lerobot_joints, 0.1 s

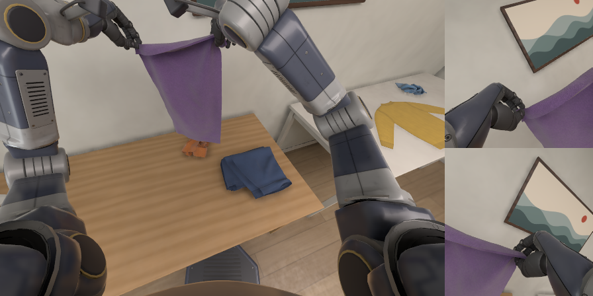R joints 10 94 -51 93 28 -93 61, 579 10 1404, 56 19 -81, 82 -4 56, 0, tips 16 51 120, 27 57 126, 4 54 124, -13 50 122, -28 52 110. L joints 44 81 -31 100 50 -84 31, 581 237 1402, 56 -20 -81, -83 -2 -56, 0, tips 18 -47 121, 22 -61 127, 4 -56 126, -13 -49 122, -28 -51 109. Torso joints 692. Base. Head 0 52. Camera 113 -1 1546, 62 0 -79, 0 -100 0
{"right_j1.pos": 9.6, "right_j2.pos": 93.9, "right_j3.pos": -50.7, "right_j4.pos": 93.1, "right_j5.pos": 27.6, "right_j6.pos": -93.0, "right_j7.pos": 60.9, "right_grip.pos": 0, "right_thumb_x.pos": 15.9, "right_thumb_y.pos": 51.4, "right_thumb_z.pos": 119.9, "right_index_x.pos": 27.2, "right_index_y.pos": 56.9, "right_index_z.pos": 125.7, "right_middle_x.pos": 3.9, "right_middle_y.pos": 53.8, "right_middle_z.pos": 124.5, "right_ring_x.pos": -12.6, "right_ring_y.pos": 50.3, "right_ring_z.pos": 121.8, "right_little_x.pos": -27.6, "right_little_y.pos": 52.2, "right_little_z.pos": 109.6, "left_j1.pos": 44.2, "left_j2.pos": 80.8, "left_j3.pos": -31.4, "left_j4.pos": 100.1, "left_j5.pos": 49.5, "left_j6.pos": -83.7, "left_j7.pos": 30.8, "left_grip.pos": 0, "left_thumb_x.pos": 17.9, "left_thumb_y.pos": -47.1, "left_thumb_z.pos": 121.2, "left_index_x.pos": 22.3, "left_index_y.pos": -61.3, "left_index_z.pos": 127.3, "left_middle_x.pos": 4.0, "left_middle_y.pos": -55.9, "left_middle_z.pos": 125.7, "left_ring_x.pos": -12.7, "left_ring_y.pos": -48.6, "left_ring_z.pos": 122.0, "left_little_x.pos": -28.0, "left_little_y.pos": -50.6, "left_little_z.pos": 109.2, "t1.pos": 691.8, "forward.pos": 0.0, "left.pos": 0.0, "turn_left.pos": 0.0, "pan.pos": -0.1, "tilt.pos": 51.7}

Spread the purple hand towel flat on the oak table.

{"right_j1.pos": 9.7, "right_j2.pos": 94.0, "right_j3.pos": -50.7, "right_j4.pos": 93.2, "right_j5.pos": 27.6, "right_j6.pos": -93.1, "right_j7.pos": 60.9, "right_grip.pos": 0, "right_thumb_x.pos": 19.6, "right_thumb_y.pos": 73.7, "right_thumb_z.pos": 105.7, "right_index_x.pos": 19.7, "right_index_y.pos": 36.9, "right_index_z.pos": 116.7, "right_middle_x.pos": 4.8, "right_middle_y.pos": 44.9, "right_middle_z.pos": 120.1, "right_ring_x.pos": -12.6, "right_ring_y.pos": 50.3, "right_ring_z.pos": 121.8, "right_little_x.pos": -27.5, "right_little_y.pos": 52.8, "right_little_z.pos": 109.5, "left_j1.pos": 44.2, "left_j2.pos": 80.8, "left_j3.pos": -31.4, "left_j4.pos": 100.3, "left_j5.pos": 49.5, "left_j6.pos": -83.8, "left_j7.pos": 30.9, "left_grip.pos": 0, "left_thumb_x.pos": 20.4, "left_thumb_y.pos": -73.5, "left_thumb_z.pos": 105.4, "left_index_x.pos": 19.8, "left_index_y.pos": -34.6, "left_index_z.pos": 116.1, "left_middle_x.pos": 4.6, "left_middle_y.pos": -44.5, "left_middle_z.pos": 120.1, "left_ring_x.pos": -12.7, "left_ring_y.pos": -48.6, "left_ring_z.pos": 122.0, "left_little_x.pos": -27.9, "left_little_y.pos": -50.5, "left_little_z.pos": 109.2, "t1.pos": 691.8, "forward.pos": -24.3, "left.pos": 55.1, "turn_left.pos": 3.2, "pan.pos": 0.0, "tilt.pos": 51.7}
